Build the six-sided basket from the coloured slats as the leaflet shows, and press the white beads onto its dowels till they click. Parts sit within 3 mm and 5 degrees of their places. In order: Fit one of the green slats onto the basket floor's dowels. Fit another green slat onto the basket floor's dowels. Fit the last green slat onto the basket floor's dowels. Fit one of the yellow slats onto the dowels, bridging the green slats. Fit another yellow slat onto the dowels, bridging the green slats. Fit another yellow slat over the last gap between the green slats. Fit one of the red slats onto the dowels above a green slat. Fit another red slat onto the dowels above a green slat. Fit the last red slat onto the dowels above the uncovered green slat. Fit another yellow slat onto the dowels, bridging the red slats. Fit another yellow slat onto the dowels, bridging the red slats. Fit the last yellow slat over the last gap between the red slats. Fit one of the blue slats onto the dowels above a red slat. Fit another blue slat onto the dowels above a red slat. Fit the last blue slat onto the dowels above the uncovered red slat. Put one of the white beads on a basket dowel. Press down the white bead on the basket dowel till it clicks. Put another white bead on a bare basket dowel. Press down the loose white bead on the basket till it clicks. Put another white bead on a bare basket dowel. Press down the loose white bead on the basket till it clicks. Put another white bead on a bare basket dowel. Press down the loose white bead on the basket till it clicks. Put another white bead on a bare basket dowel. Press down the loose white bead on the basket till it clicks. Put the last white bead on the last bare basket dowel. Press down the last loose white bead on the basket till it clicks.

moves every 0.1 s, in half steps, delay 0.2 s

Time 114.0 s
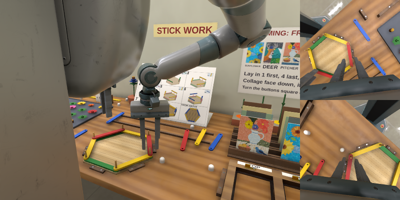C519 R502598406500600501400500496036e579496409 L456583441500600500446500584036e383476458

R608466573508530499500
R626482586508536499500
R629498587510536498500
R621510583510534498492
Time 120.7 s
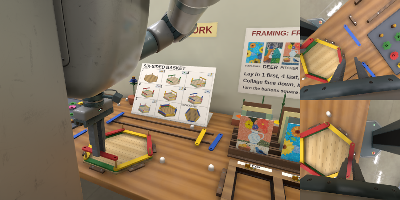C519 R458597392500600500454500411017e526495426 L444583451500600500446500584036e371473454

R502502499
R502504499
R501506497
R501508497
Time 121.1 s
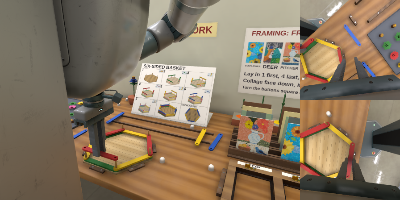C519 R458598392500600500454500411017e527495426 L444583451500600500446500584036e371473454

R501510497e507516495
R501512497e509518494
R502512499e512522493
R502512499e510522494
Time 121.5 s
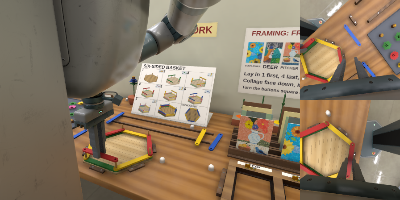C519 R458600392500600500454500411017e527497426 L444583451500600500446500584036e371473454

R501514497e512524493
R501514497e510526492
R501514497e510524492
R501514497e508522493
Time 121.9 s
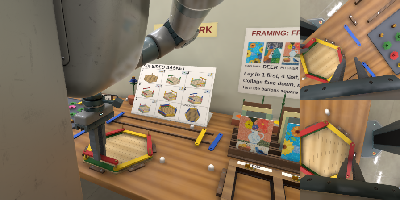C519 R458602392500600500454500411017e528501424 L444583451500600500446500584036e371473454

R501514497
R502514499
R501514497
R501510497
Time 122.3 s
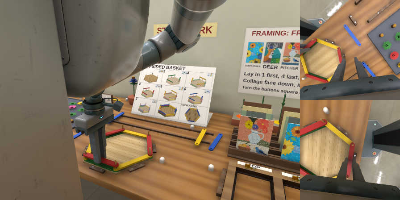C519 R458604392500600500454500411017e529504423 L444583451500600500446500584036e371473454

hold
hold
hold
R501500497500500500511 L501474497
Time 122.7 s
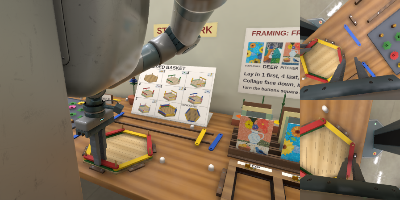C519 R458606392500600500454500411017e529505423 L444583451500600500446500584036e371473454

R501496497 L503452497
R501478497 L503426497
R504454499500500500519 L501420497
R513432506500502500500 L501426497
R533424513500508500500 L501442497
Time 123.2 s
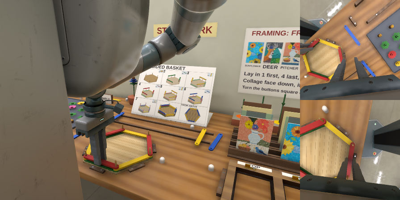C519 R458604392500600500454500411017e529503424 L444576451500600500446500584036e369467453

R570434530500522500500 L503460497
R606452546500540500500 L503474497
R636472561500558500500
R650486565500572500500 L501492497
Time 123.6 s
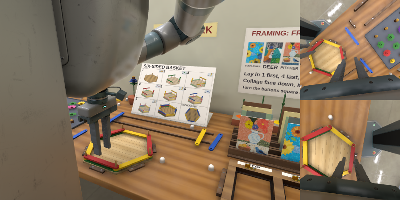C519 R465593395500600500448500414036e540494425 L444567450500600500446500584036e368463453

R658494569500578500500
R658498569499582498500
R661498570499582498500
R659498571499584498500
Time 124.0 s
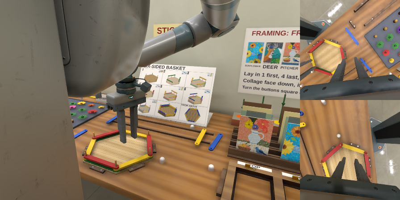C519 R489591406499600500420499441036e569490417 L444566450500600500446500584036e367462452

R662498572502582499500
R661498570502582499500
R659500571502582499500
R658500569500582500500
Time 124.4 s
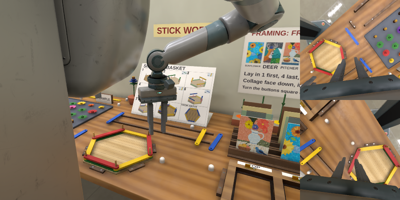C519 R518591419500600500401500489036e592486402 L444566450500600500446500584036e367462452

R651506567500576500500
R639512564502566499492
R617522551501550497500
R591530539501532497500
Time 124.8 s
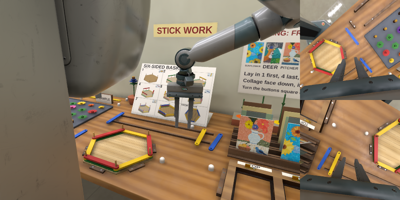C519 R540591429499600500404499528036e605484389 L444566450500600500446500584036e367462452

R560534526501518497500
R536534514502508499508
R516526507
R505520502
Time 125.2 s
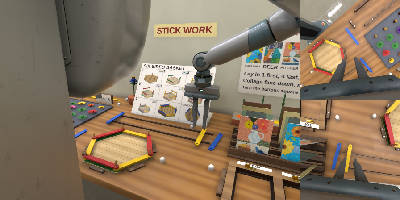C519 R555597436500600500411500546028e608487385 L444566450500600500446500584036e367462452

hold
R499504498
hold
hold
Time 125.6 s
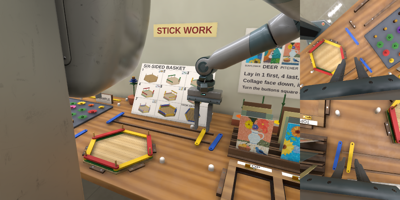C519 R556600436500600500411499546036e608489385 L444566450500600500446500584036e367462452

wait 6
L497500499
hold
hold
R499514498499500498491 L499498498
R497532499
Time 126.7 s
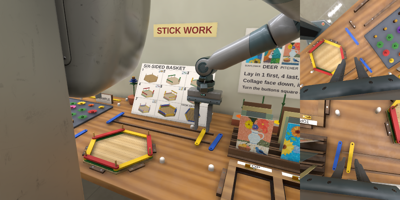C519 R556600436500600500411499546036e608489385 L444566450500600500446500584036e367462452

R497544499
R497546499500500500500
R499532498
R499518498
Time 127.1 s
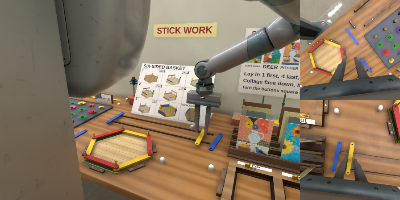C519 R555606436500600500411500546027e606492386 L444566451500600500446500584036e367462452

hold
hold
hold
R499498498500500500473
